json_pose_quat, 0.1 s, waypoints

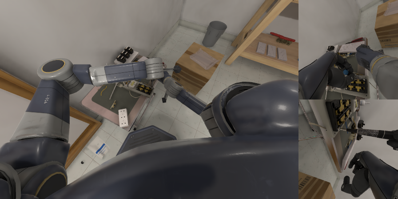R 490 -269 522, 52 -62 -59, 77 64 0, 13, tips 18 27 106, 18 67 108, 7 44 74, -10 40 66, -21 39 59. L 439 -153 609, 4 1 -100, -97 25 -3, 4, tips 18 -37 124, 24 -56 125, 6 -57 125, -10 -43 56, -22 -42 51. Camera 91 -20 1083, 42 -13 -90, -31 -95 0
{"right": {"position": [0.490, -0.269, 0.522], "rotation": [0.411, 0.378, 0.807, -0.191], "gripper": 0.013, "thumb": [0.018, 0.027, 0.106], "index": [0.018, 0.067, 0.108], "middle": [0.007, 0.044, 0.074], "ring": [-0.010, 0.040, 0.066], "little": [-0.021, 0.039, 0.059]}, "left": {"position": [0.439, -0.153, 0.609], "rotation": [0.019, -0.613, 0.790, -0.005], "gripper": 0.004, "thumb": [0.018, -0.037, 0.124], "index": [0.024, -0.056, 0.125], "middle": [0.006, -0.057, 0.125], "ring": [-0.010, -0.043, 0.056], "little": [-0.022, -0.042, 0.051]}}

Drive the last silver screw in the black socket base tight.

{"right": {"position": [0.490, -0.269, 0.523], "rotation": [0.409, 0.384, 0.805, -0.195], "gripper": 0.014, "ring": [-0.010, 0.041, 0.066], "little": [-0.022, 0.040, 0.058]}, "left": {"position": [0.439, -0.152, 0.608], "rotation": [0.018, -0.504, 0.864, -0.008], "gripper": 0.000, "thumb": [0.017, -0.051, 0.119], "index": [0.022, -0.048, 0.122], "middle": [0.005, -0.050, 0.122], "ring": [-0.010, -0.042, 0.056], "little": [-0.021, -0.041, 0.051]}}
